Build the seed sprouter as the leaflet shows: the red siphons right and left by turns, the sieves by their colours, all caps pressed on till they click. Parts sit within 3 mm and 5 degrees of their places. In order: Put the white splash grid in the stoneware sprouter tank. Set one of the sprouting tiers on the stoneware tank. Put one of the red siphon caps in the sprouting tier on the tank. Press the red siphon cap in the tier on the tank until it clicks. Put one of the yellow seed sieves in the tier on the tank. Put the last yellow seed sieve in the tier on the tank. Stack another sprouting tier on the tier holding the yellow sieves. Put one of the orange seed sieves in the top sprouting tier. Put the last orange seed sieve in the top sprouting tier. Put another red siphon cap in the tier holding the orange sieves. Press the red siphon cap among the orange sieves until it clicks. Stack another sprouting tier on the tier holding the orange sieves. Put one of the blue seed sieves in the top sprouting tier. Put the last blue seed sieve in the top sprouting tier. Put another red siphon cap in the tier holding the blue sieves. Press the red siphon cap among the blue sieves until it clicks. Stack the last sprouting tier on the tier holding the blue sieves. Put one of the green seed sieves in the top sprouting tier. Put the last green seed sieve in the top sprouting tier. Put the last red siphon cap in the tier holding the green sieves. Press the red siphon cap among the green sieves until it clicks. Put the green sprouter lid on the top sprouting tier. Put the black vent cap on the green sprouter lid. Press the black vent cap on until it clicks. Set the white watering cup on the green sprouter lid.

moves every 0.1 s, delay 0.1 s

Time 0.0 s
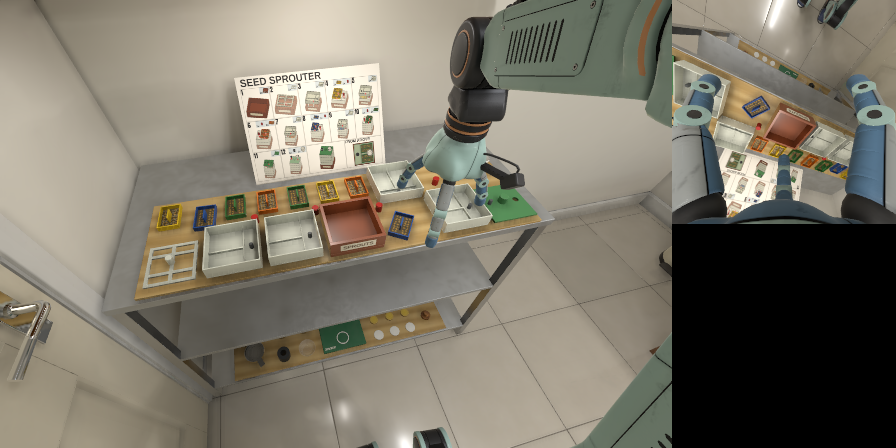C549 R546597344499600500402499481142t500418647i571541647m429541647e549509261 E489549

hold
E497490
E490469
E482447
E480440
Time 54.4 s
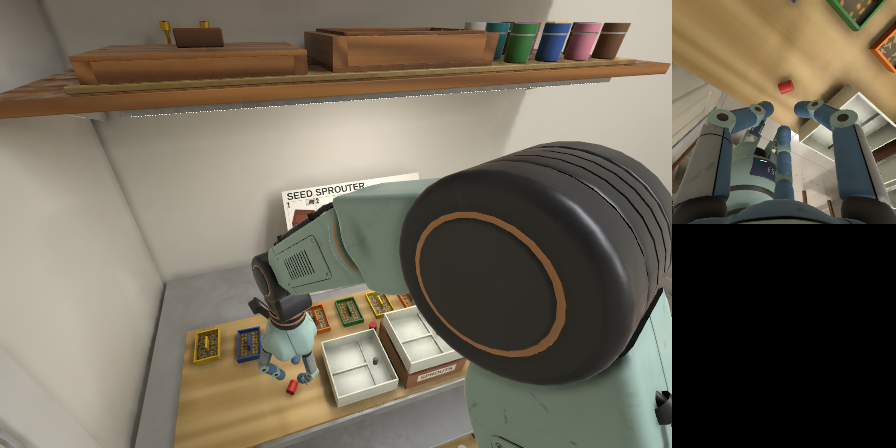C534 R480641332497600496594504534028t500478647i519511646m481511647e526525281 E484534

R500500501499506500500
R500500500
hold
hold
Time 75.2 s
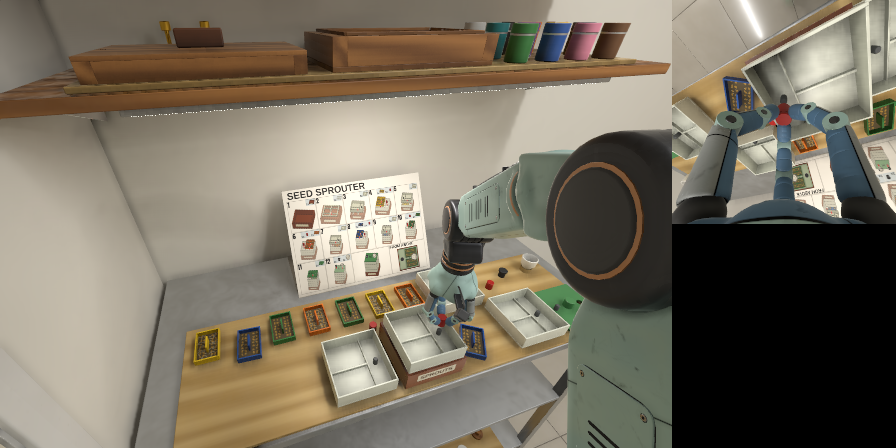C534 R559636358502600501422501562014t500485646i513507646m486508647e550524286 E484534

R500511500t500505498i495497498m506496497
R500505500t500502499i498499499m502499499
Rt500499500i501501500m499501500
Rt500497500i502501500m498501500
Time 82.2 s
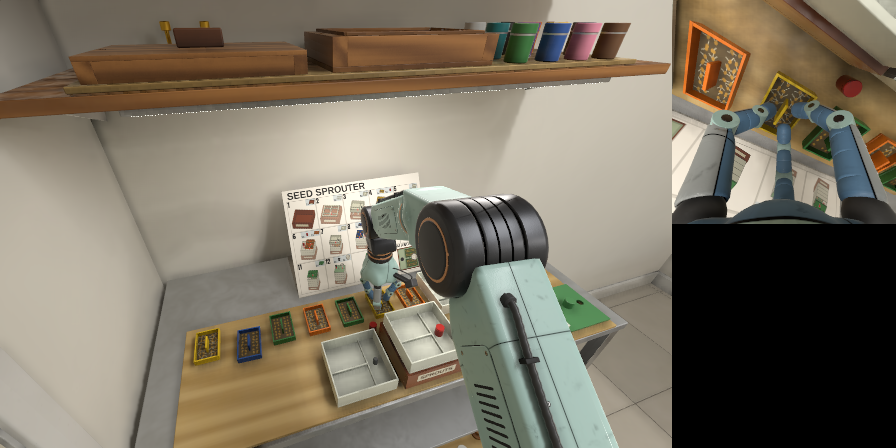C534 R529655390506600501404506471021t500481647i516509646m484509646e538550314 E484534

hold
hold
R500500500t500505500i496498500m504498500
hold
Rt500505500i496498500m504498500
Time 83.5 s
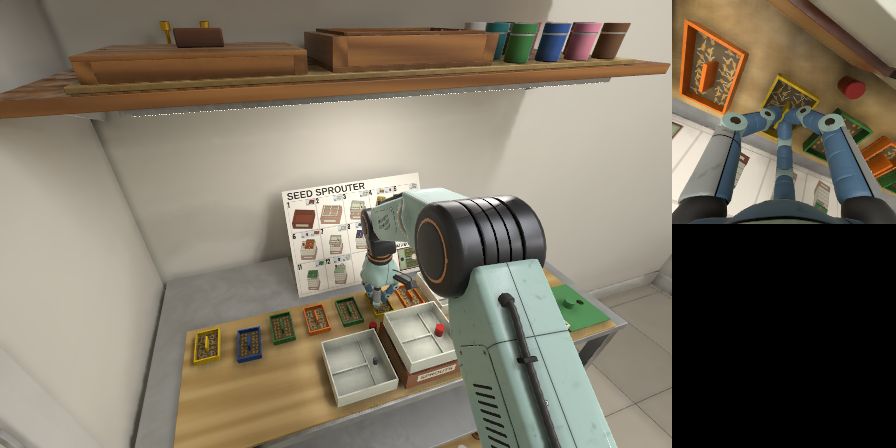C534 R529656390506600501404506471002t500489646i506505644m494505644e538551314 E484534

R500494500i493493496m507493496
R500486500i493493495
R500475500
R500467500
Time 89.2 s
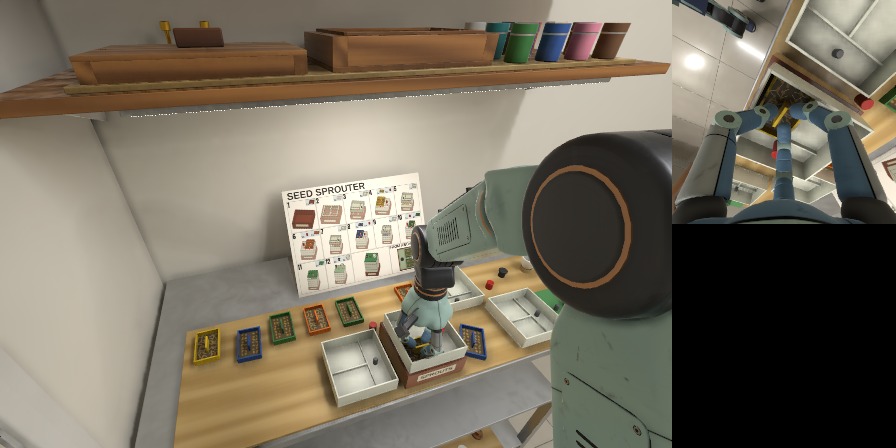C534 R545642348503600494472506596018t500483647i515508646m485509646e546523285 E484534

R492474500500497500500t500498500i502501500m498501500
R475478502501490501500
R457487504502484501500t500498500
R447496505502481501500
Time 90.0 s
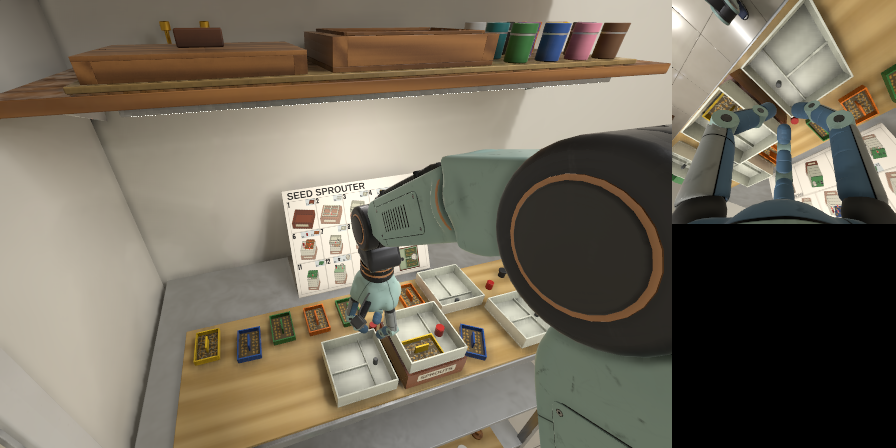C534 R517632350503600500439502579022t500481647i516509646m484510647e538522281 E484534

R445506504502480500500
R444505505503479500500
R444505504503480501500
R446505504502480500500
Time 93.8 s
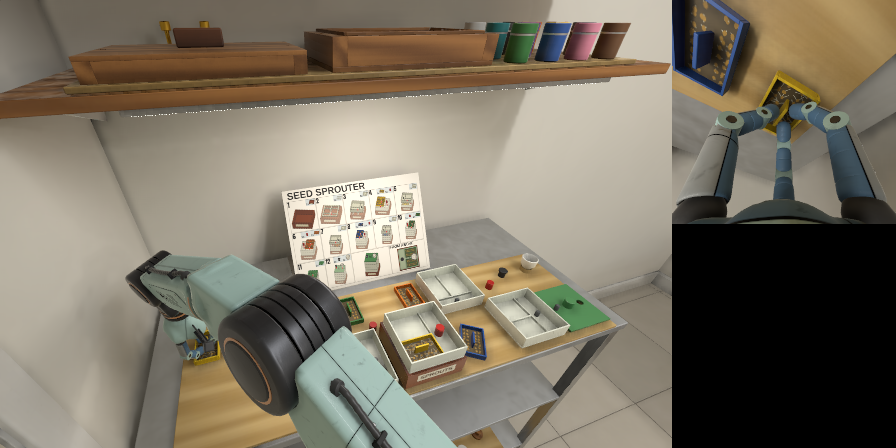C534 R424656358501599517404506472013t500486647i513507647m487507647e488566297 E484534

Rt500504499i495497498m505497498
Rt500507496i491494494m509494494
Rt500511494i487492492m513492492
hold
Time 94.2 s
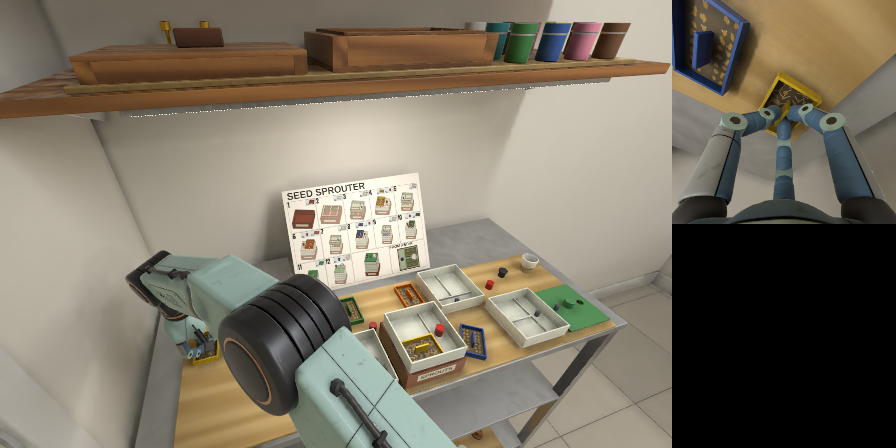C534 R424656358501599517404506472005t500489646i509506645m491505645e488566297 E484534

Rt500510495i492494496m508494495
R500499500i493494496
R500494500
R500486500i491494494m509494494
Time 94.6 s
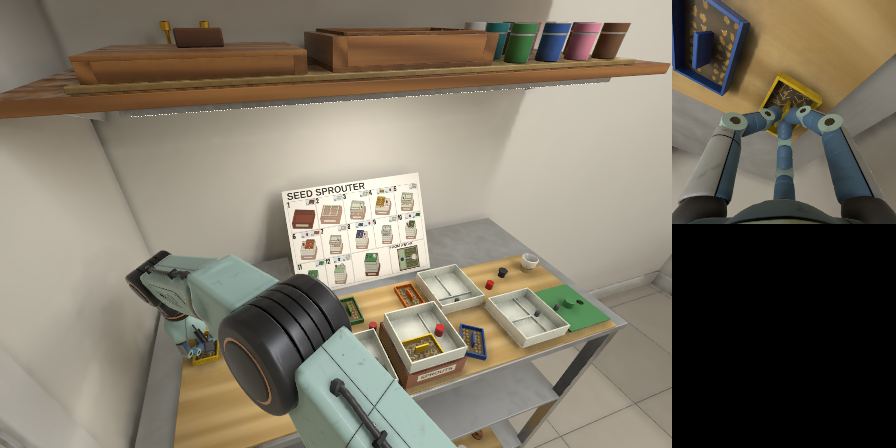C534 R424656358501599517404506472002t500490646i506505644m494505644e488566297 E484534

R500475500
R500467500
R500469500
R500480500500500499500
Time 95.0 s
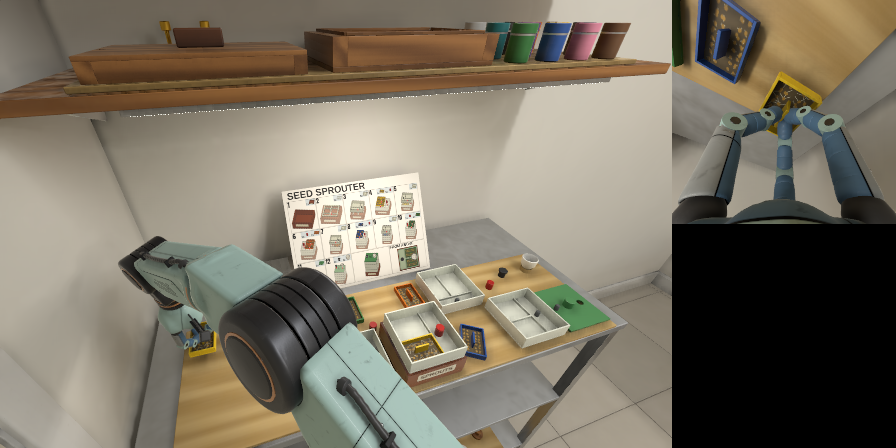C534 R424646358501599517404506472002t500490646i506505644m494505644e490562295 E484534

R500490500
R500497500
hold
R500500500
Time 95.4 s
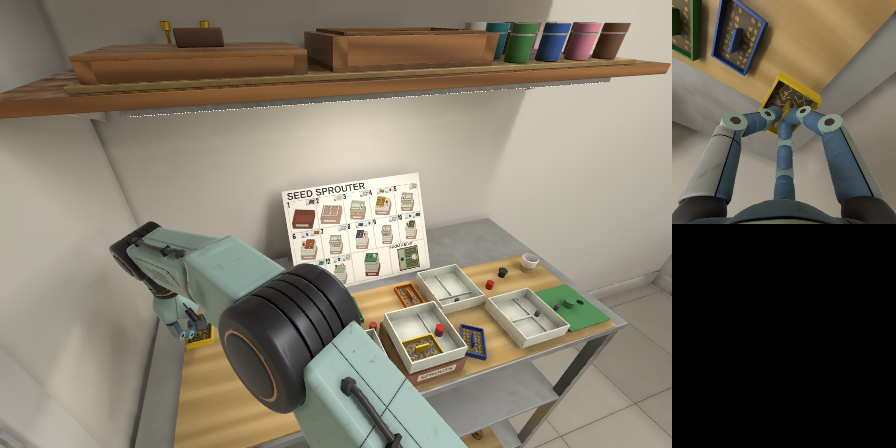C534 R424641358502599517404506472002t500490646i506505644m494505644e490561295 E484534

R500500500
R503499500500504500500
R508497500500509500500
R515493501499517500500
R521490501499525500500
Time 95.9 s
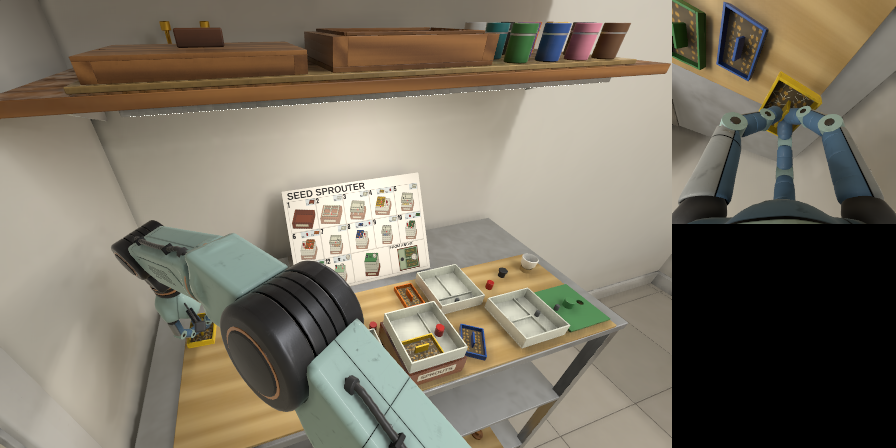C534 R427640358503599517402506481002t500490646i506505644m494505644e491560295 E484534

R526488502499530500500
R528488501499533499500
R529488501499534499500
R530490502499535499500
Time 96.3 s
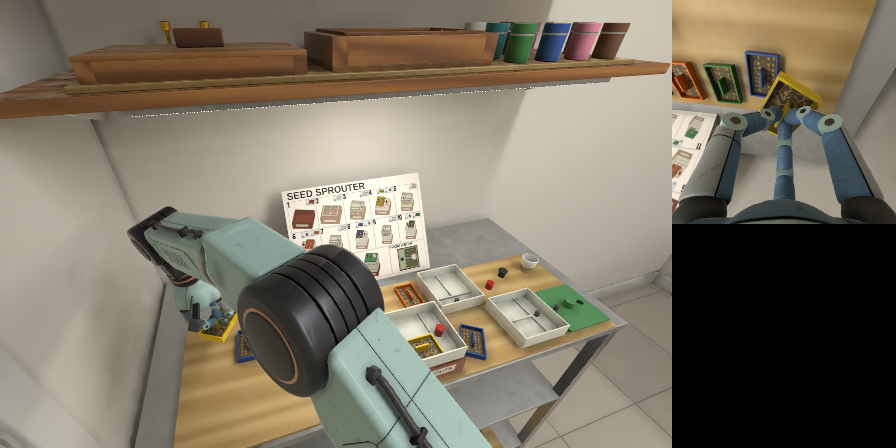C534 R438635358510599512404507527002t500490646i506505644m494505644e495555295 E484534

R529491502499534500500
R529493501499534500500
R529495501500534499500
R530497502499534499500
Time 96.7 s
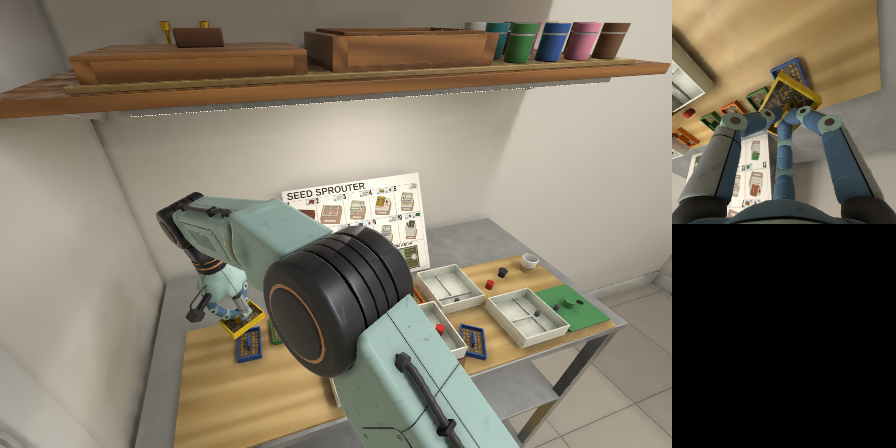C534 R451631358515599504430508571001t500490646i506505644m494505644e501550296 E484534

R529498501499534499500
R530499502499535499500
R529500502500534500500
R529500501500533500500
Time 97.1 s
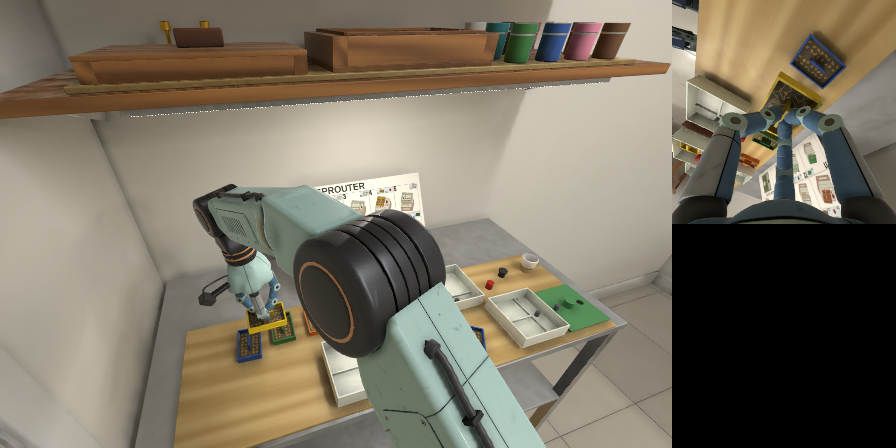C534 R464631359516599495475509596001t500490646i506505644m494505644e508547298 E484534

R530500501499534499500
R531500502499534499500
R529500502500533500500
R530500501500534500500
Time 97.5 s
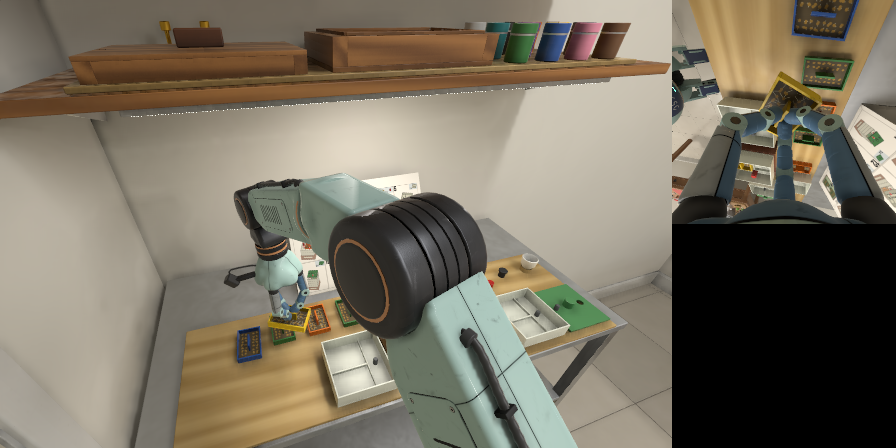C534 R477631359512598487525510596001t500490646i506505644m494505644e515543299 E484534

R531500501499534499500
R530500501499534499500
R529500501500534500500
R530500500500534500500
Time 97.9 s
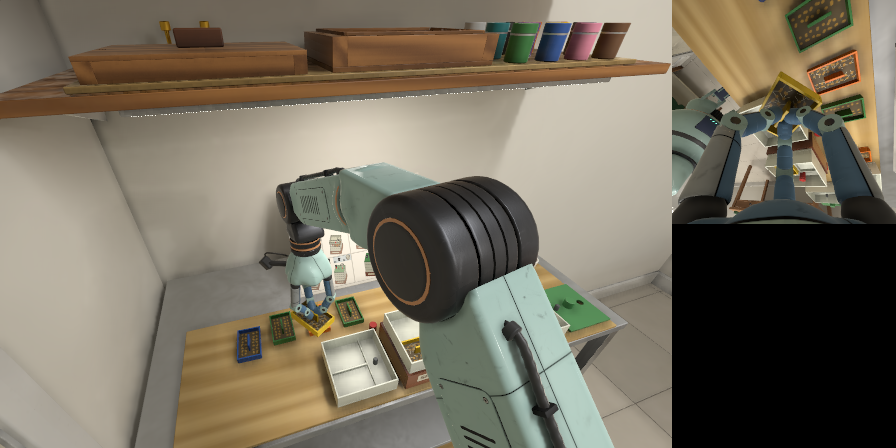C534 R490631359504598482569510571001t500490646i506505644m494505644e523539299 E484534

R531499501500534500500
R530500501500534499500
R530500501500535499500
R530500500500534500500
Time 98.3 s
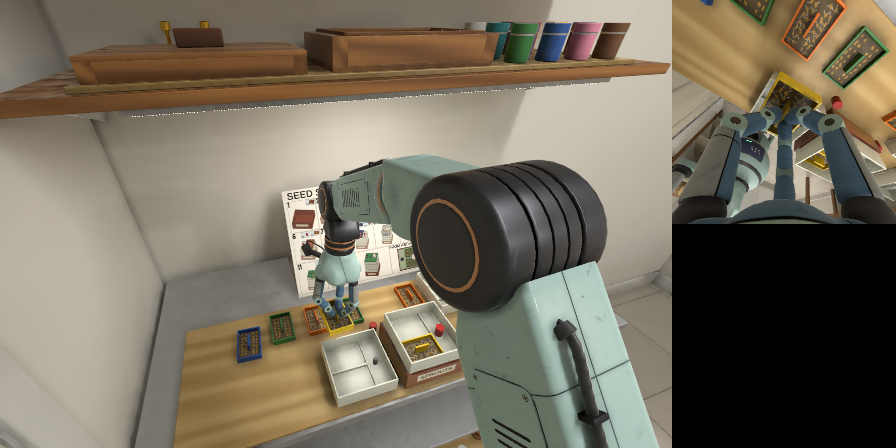C534 R501631360496598482594510534001t500490646i506505644m494505644e531534297 E484534

R530500500500533500500i492493495m509493494
R530499500500534499500
R530500500500534499500
R530500501500534500500
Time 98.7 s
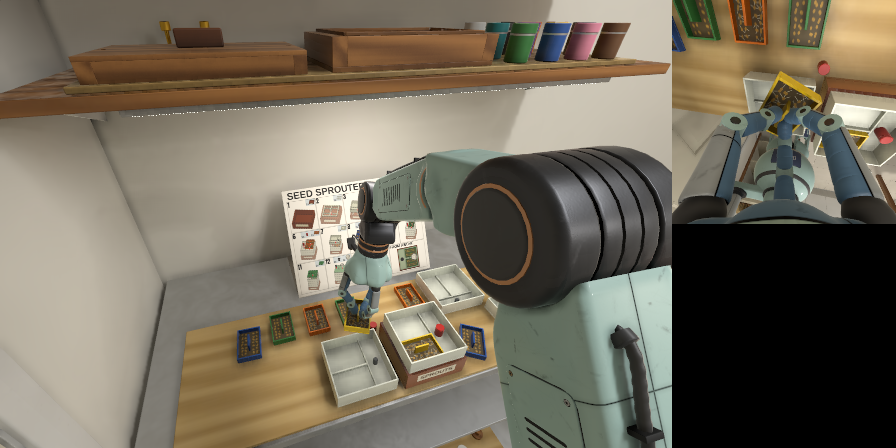C534 R515631360487598487597510476001t500490646i506505644m494505644e539530293 E484534

R530500500500534500500
R530500500500533499500
R530500500500534499500
R529499501500534499500
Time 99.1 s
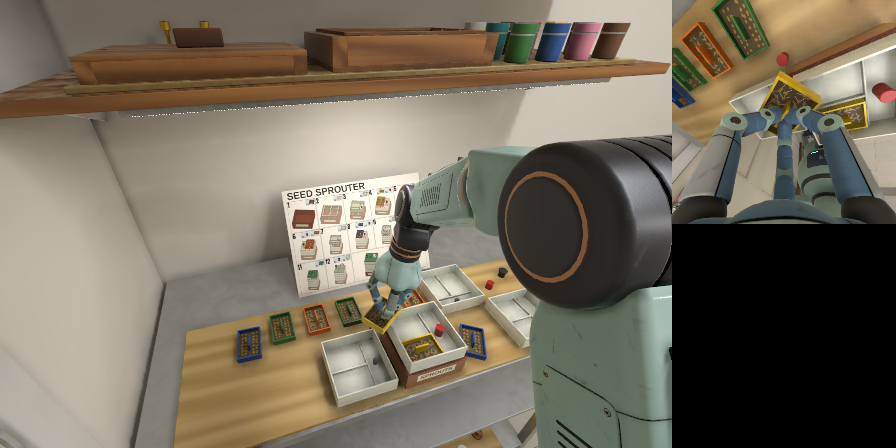C534 R528631361482598495572509432001t500490646i506505644m494505644e544526289 E484534

R527500500500532500500
R524500500500527500500
R518500500500520499500
R510500500500512499500
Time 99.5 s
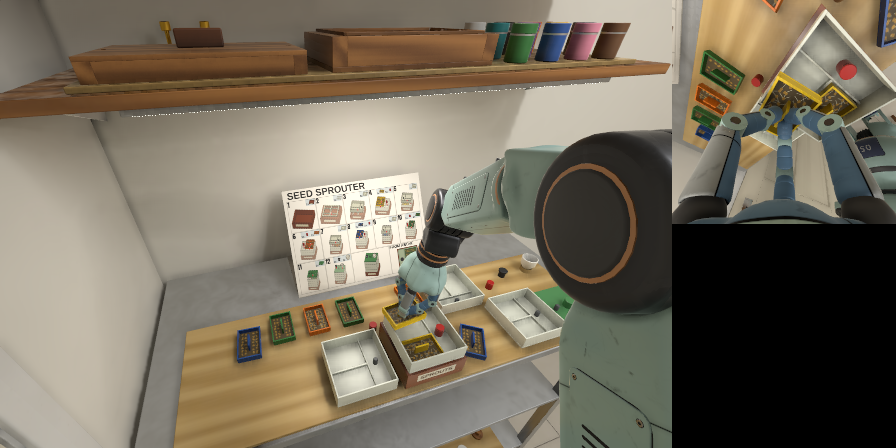C534 R540631361482598503535509407001t500490646i506505644m494505644e548524286 E484534

R504500500500506500500
hold
hold
hold
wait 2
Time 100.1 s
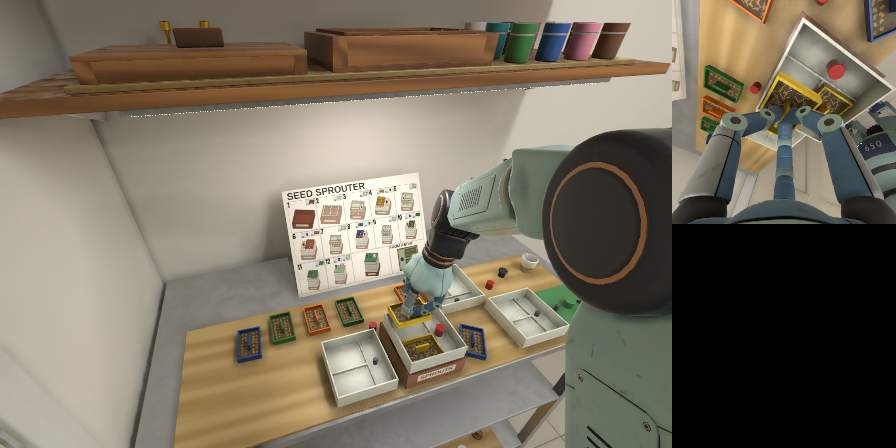C534 R542631361482598504528509404001t500490646i506505644m494505644e549523285 E484534

hold
R501506500
R502514500
R502520500
R501522500
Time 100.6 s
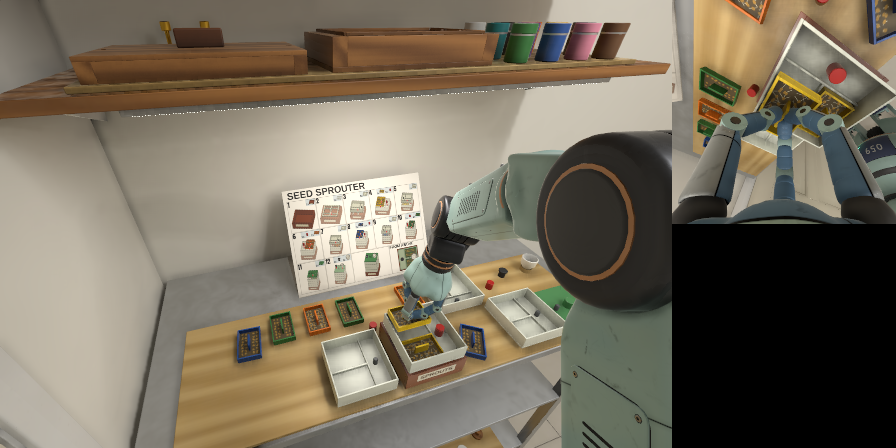C534 R542635361482598504528509404001t500490646i506505644m494505644e549524286 E484534

R500519499
R499514499
R499509500
R500505500t500509495i492494494
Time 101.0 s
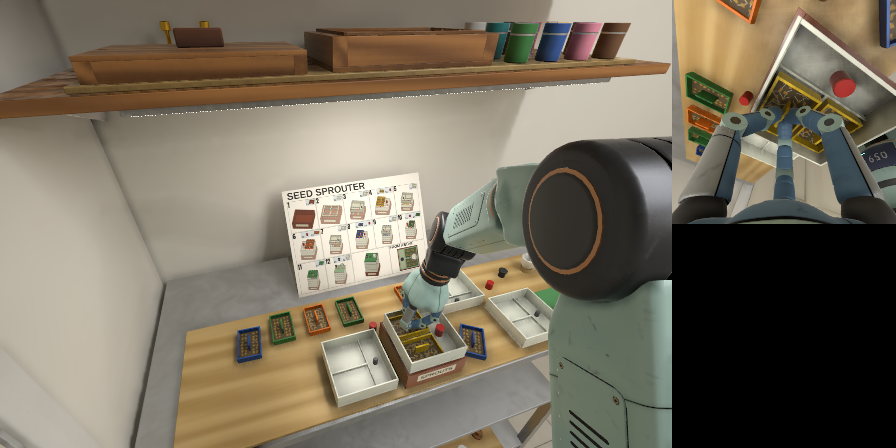C534 R542642361482598504528509404001t500490646i506505644m494505644e549526290 E484534

Rt500506497i496496497m505496497
Rt500499499i503500500m498500500
Rt500494501i508503502m493503502
Ri508504502m492504502
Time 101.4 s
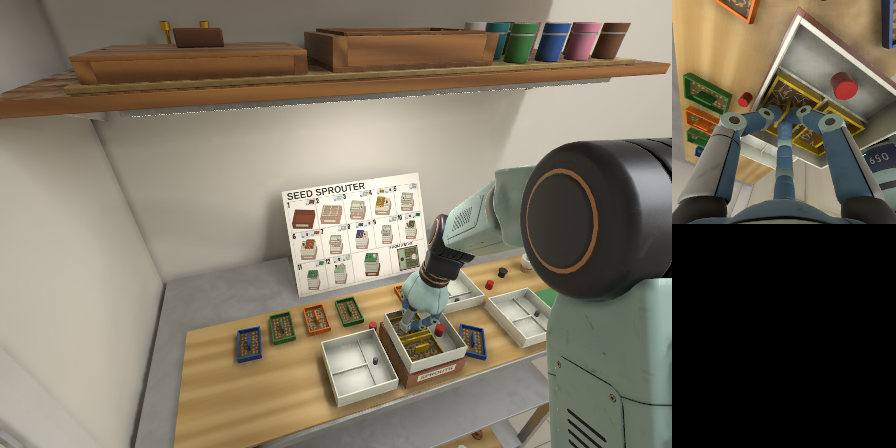C534 R542643361482598504528509404004t500488646i507505644m493505645e549527291 E484534

Rt500495501i508503502m492503502
Rt500498500i503501501m496502501
hold
R500500499
Rm501500500
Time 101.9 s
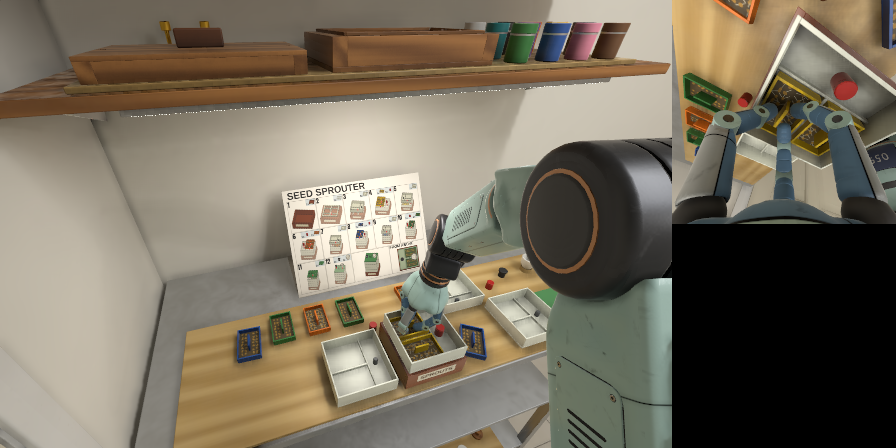C534 R542643361482598504528509404019t500483647i515508647m485509647e549527291 E484534

R500500499
hold
hold
R500494500
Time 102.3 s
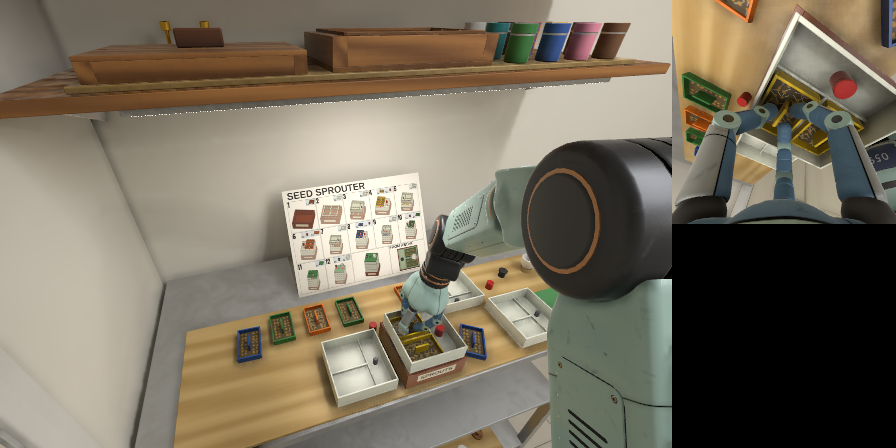C534 R542643360482598504528509404018t500483646i515508647m486509647e549527290 E484534

R501486500
R501477500
R505473500t500496500i503502500m496502500
R521477500500500499500
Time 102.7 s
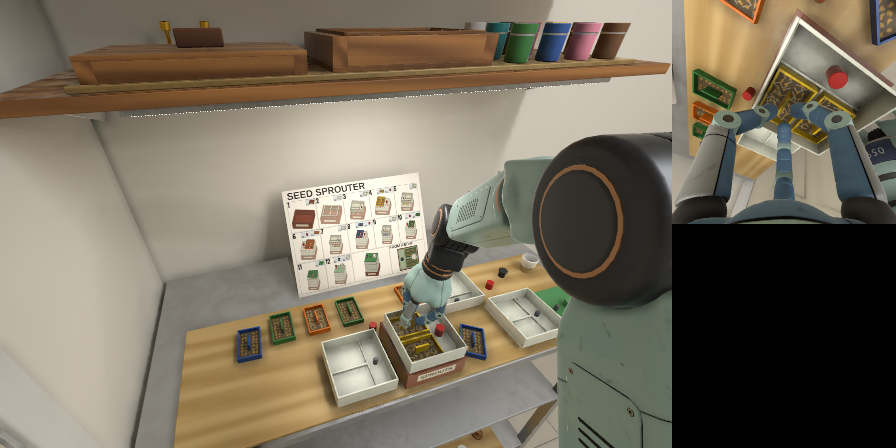C534 R542636360482598504528509404018t500483646i515508647m486509647e549525288 E484534

R539487500500500498500i503502500
R550496500500500497500
R555503500500500496500
R554507500500501497500
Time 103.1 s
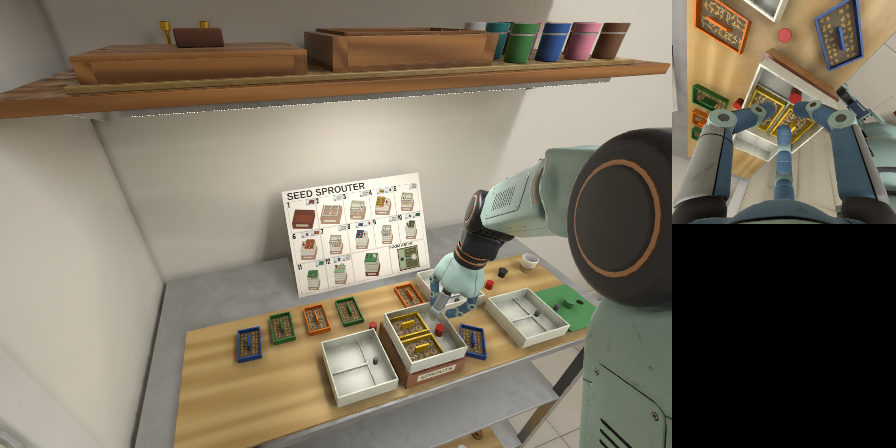C534 R560631360485599505528509404026t500479646i518510647m482511647e553523285 E484534

R555508500500501497500
R555508500501500496500
R554508500501500496500
R554508500501500496500
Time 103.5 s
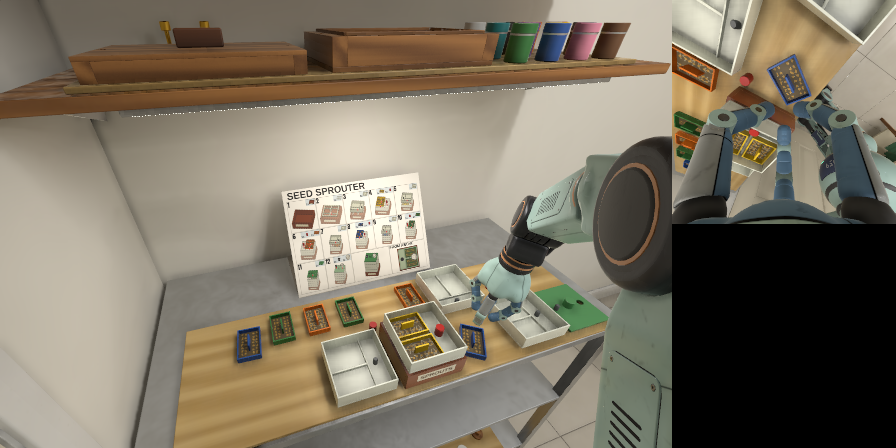C534 R584634360489599505528508404026t500479646i518510647m482511647e560526289 E484534

R554508500500500496500
R555508500500500496500
R553508500501500496500
R550507500501500497500
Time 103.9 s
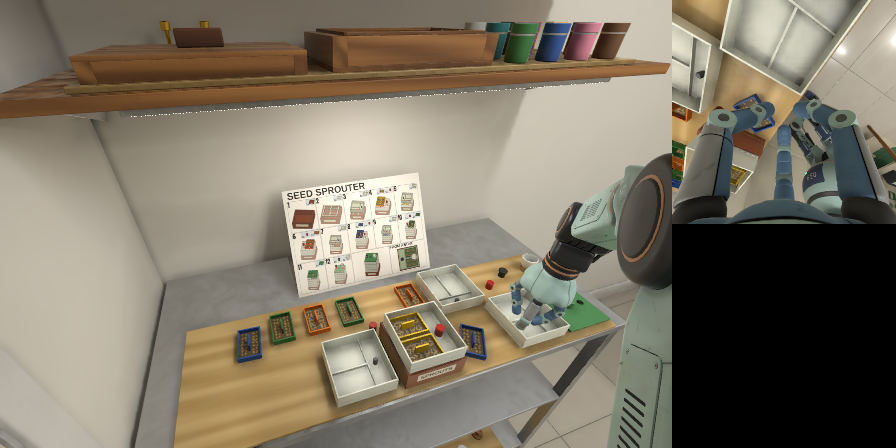C534 R608638360494600506528507404026t500479646i518510647m482511647e570531293 E484534

R543506500501500497500
R531505501
R519503501500500498500
R509501500
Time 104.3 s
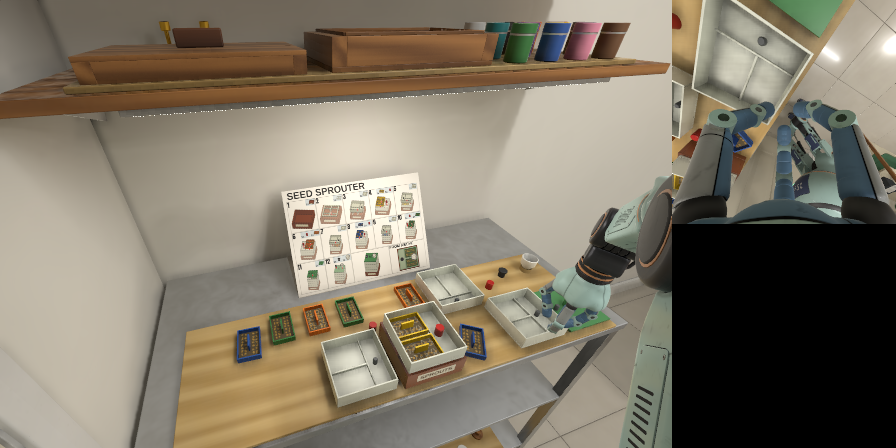C534 R624640360497600507528507404026t500479646i518510647m482511647e579536296 E484534

hold
hold
hold
hold
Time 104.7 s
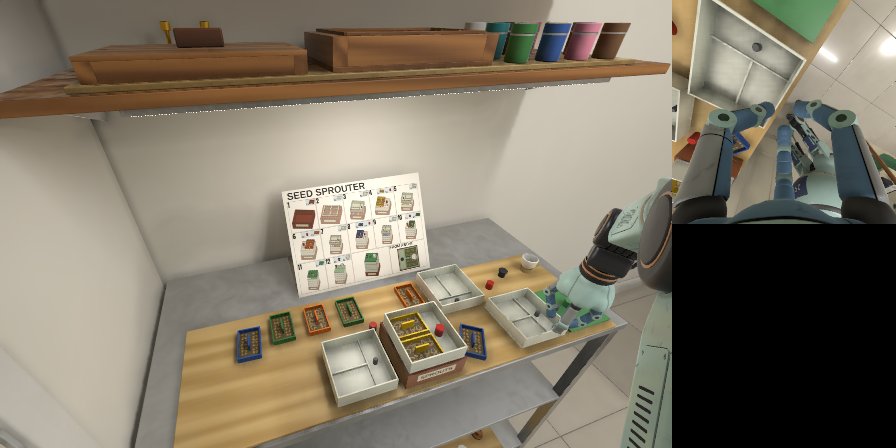C534 R626640360498600507528507404026t500479646i518510647m482511647e580536296 E484534

hold
R500500500
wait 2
R500505501
R499511502
R499519503500499500500
R499524502
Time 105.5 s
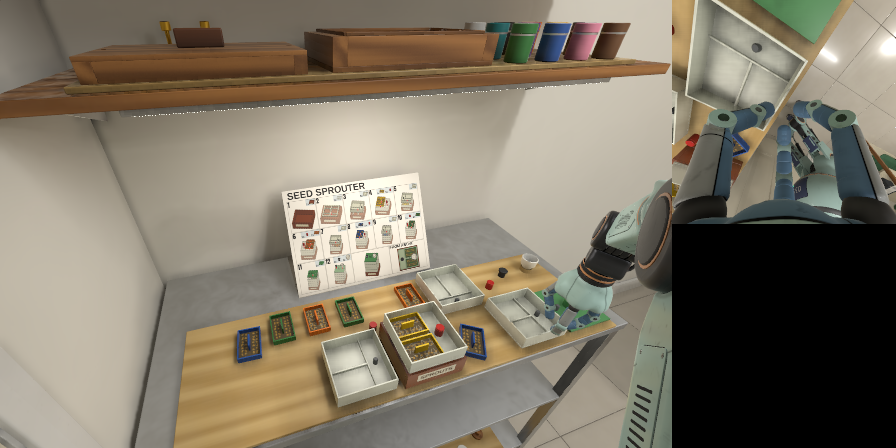C534 R626643361498600507528507404026t500479646i518510647m482511647e580537297 E484534

R500523501
R500518500
R500513500
R500509500
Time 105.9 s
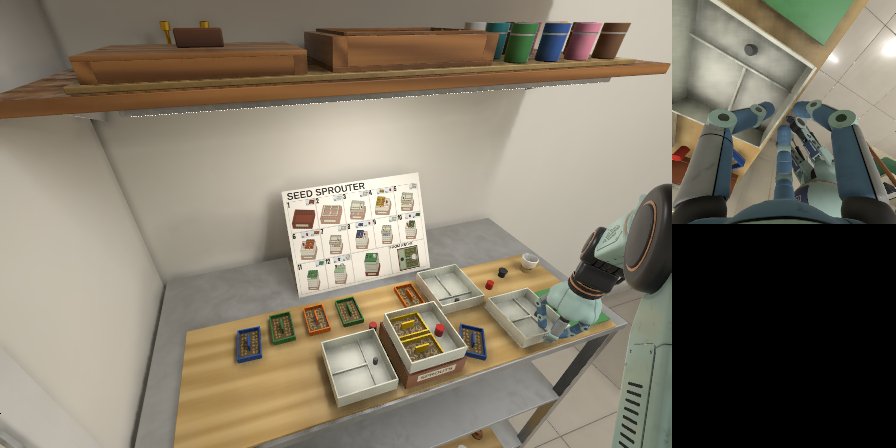C534 R625652361498600506529507405026t500479646i518510647m482511647e582541300 E484534

hold
hold
R500500500t500505500i496498500m504497500
hold
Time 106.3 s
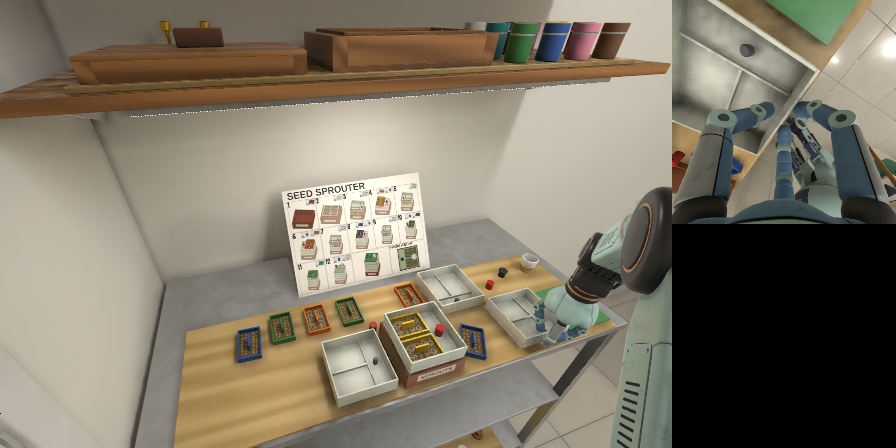C534 R625654361498600507529507405026t500479646i518510647m482511647e583542301 E484534

Rt500505500i496498500m504497500
Rt500505500i495497500m505497500
Rt500505500m505498500
Rt500505500i495497500m505498500
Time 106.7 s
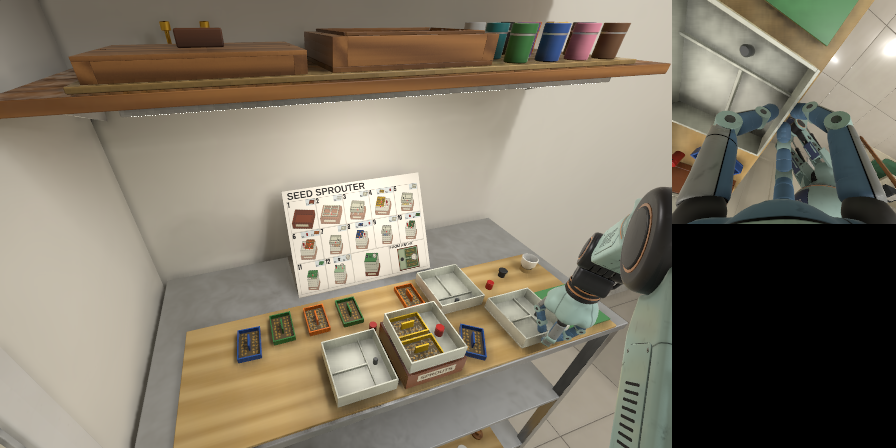C534 R626654362498600507529507405015t500485647i514508647m486508647e583542301 E484534

Rt500505500i495497500m505497500
Rt500505500i495497500m505497500
Rt500499500i495497500m501499500
Rt500502499i497498499m502498499
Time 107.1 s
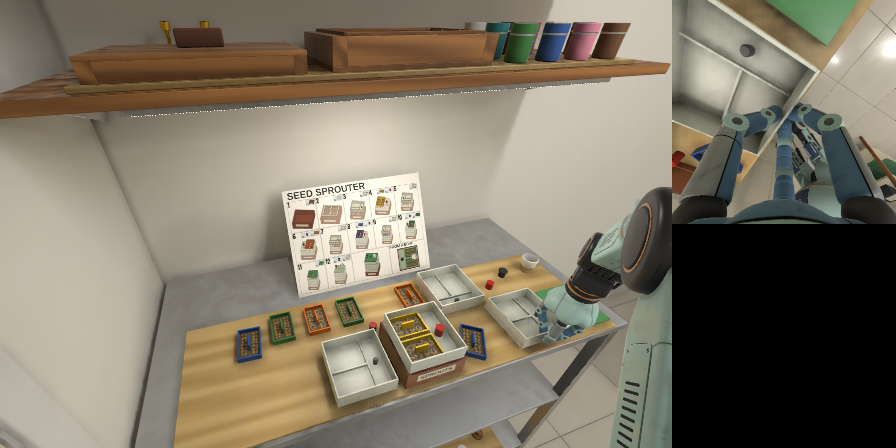C534 R626654362498600507529507405005t500489647i509506648m491506648e583542301 E484534

Rt500514492i485490489m516490489
Rt500526484i473483476m528483476
Rt500532477i467479466m534479466
Rm533480466
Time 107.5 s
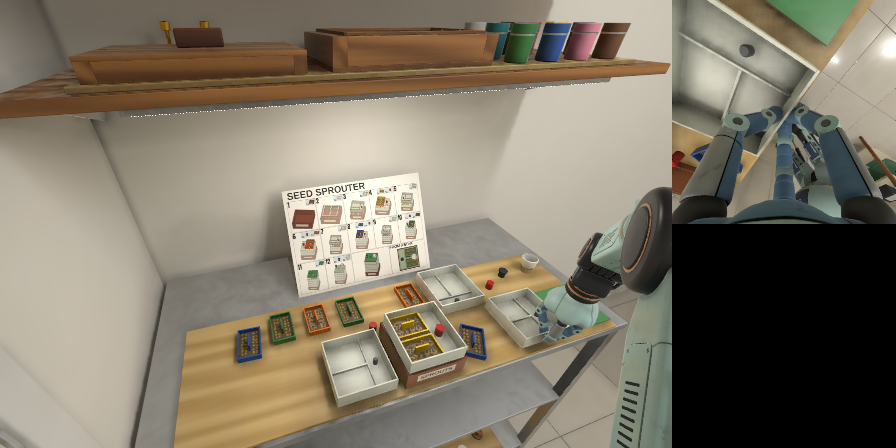C534 R625655361498600507529507405000t500491646i505504646m495504646e583542301 E484534

Rt500529479
R500496500t500529478i467480466
R500492500
R500487500
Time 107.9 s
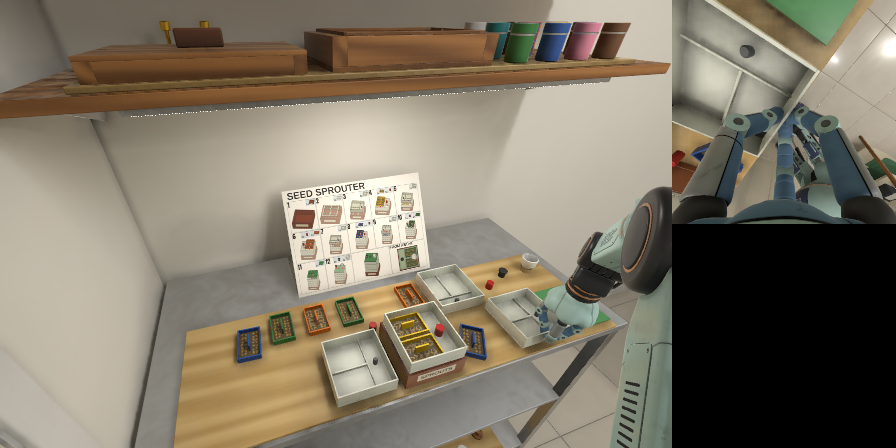C534 R625654361498600506529507405000t500492646i505505646m495505645e583542301 E484534

R500482500t500529479
R500474500m532479467
R500470500
R500476500
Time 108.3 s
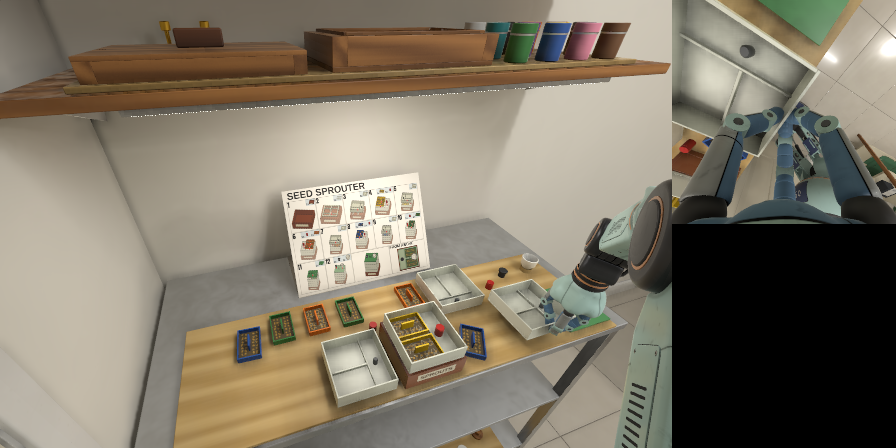C534 R625645361498600506529507405000t500492646i505505646m495505645e581539299 E484534

R500484500
R500493500
R500497500
hold
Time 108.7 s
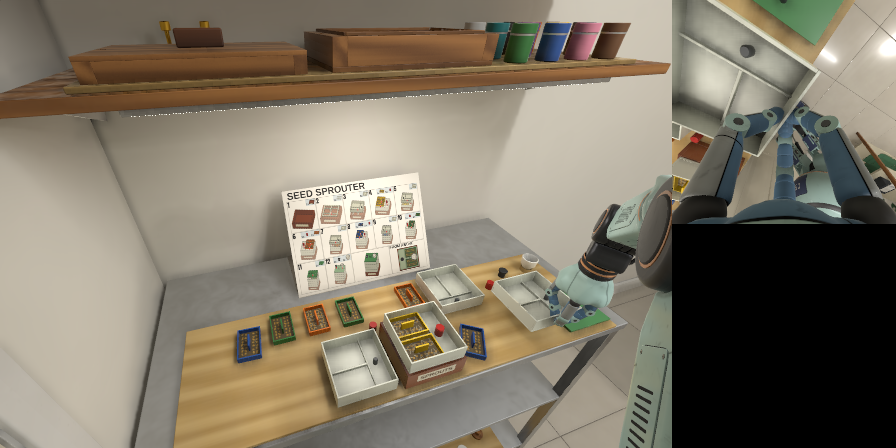C534 R625639361498600506529507405000t500492646i505505646m495505645e580536296 E484534

hold
R497495500501496500500
R494489499501491500500
R488481498500483500500
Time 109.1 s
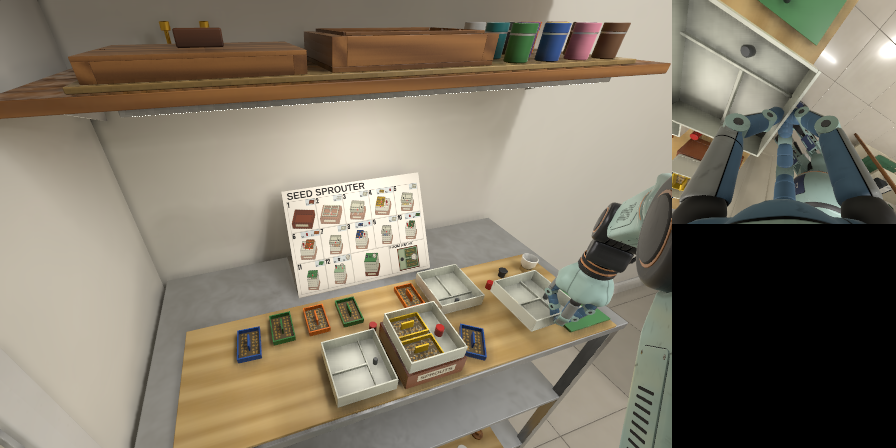C534 R625637361498600507533507406000t500492646i505505646m495505645e579536296 E484534

R483474498500476500500
R478471497500470500500
R476473497500467501500
R476478497500466501500
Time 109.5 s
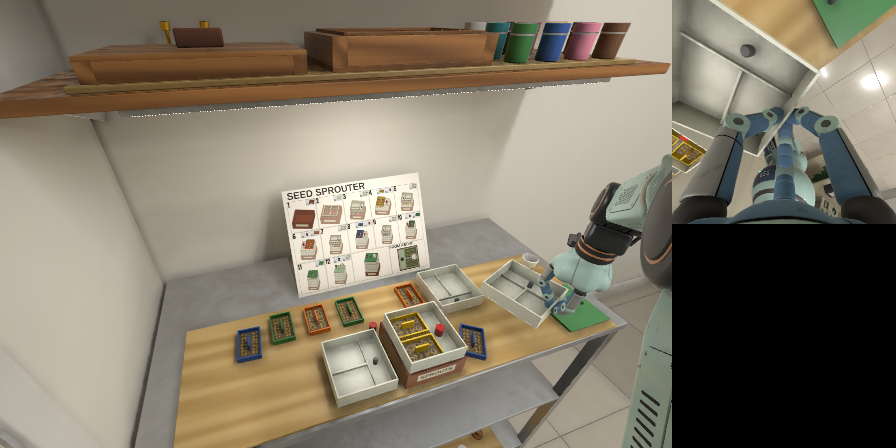C534 R617627360496600505566507425000t500492646i505505646m495505645e574531292 E484534

R477483497500466500500
R476488497500465500500
R476494497500466501500
R476499497500466501500
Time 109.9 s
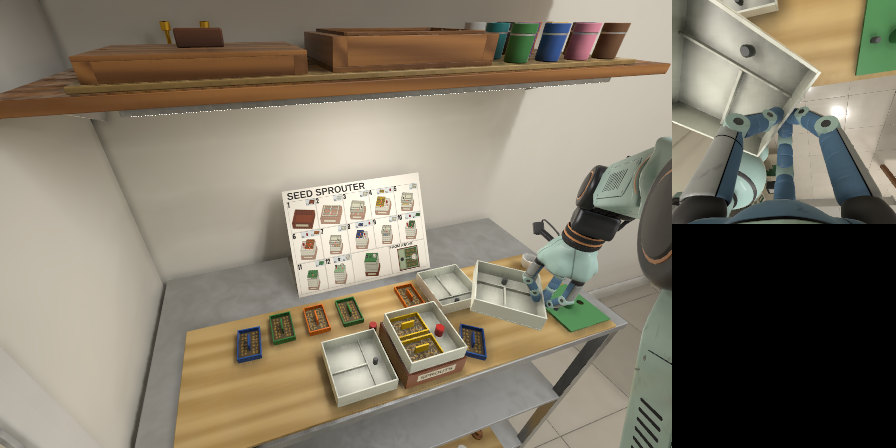C534 R606620359494600503594506468000t500492646i505505646m495505645e568527288 E484534

R476501498500466500500
R476503497500466500500
R476503497500467501500
R476503497500466501500
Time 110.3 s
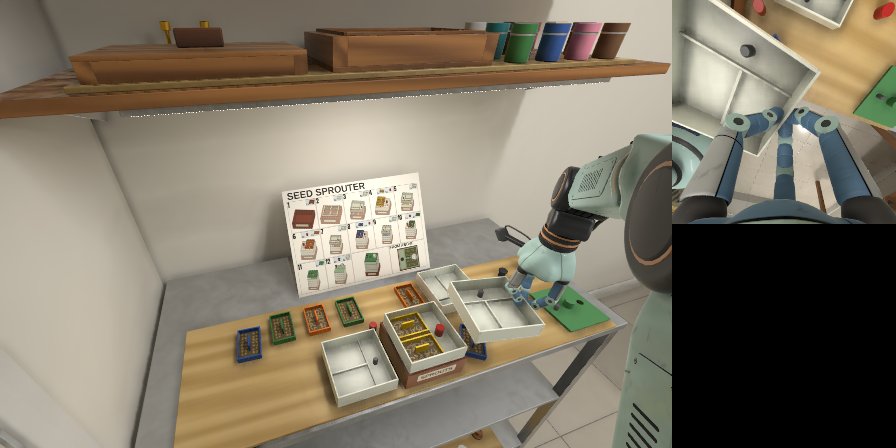C534 R596621358494600500598506518000t500492646i505505646m495505645e564525286 E484534

R476503498499465500500
R476503497499466500500
R476503497500466501500
R476503497500467501500
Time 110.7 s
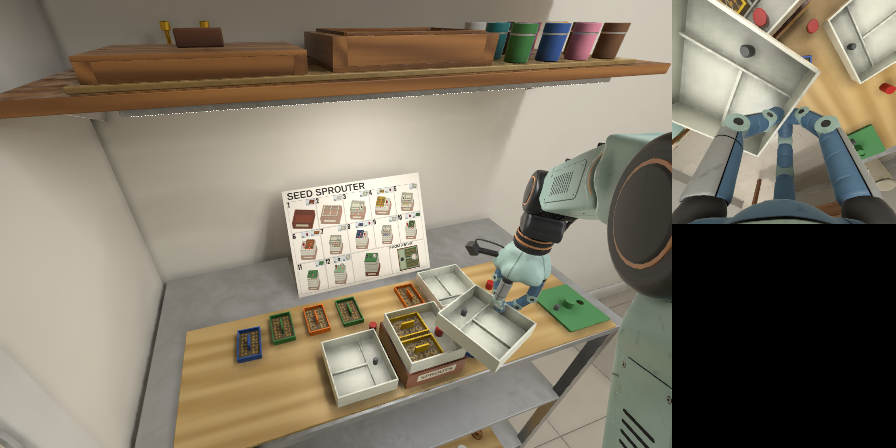C534 R585623356495600497576506564000t500492646i505505646m495505645e560524285 E484534

R476503497499466500500
R475503497499466500500
R475503497499466501500
R476503497499466501500
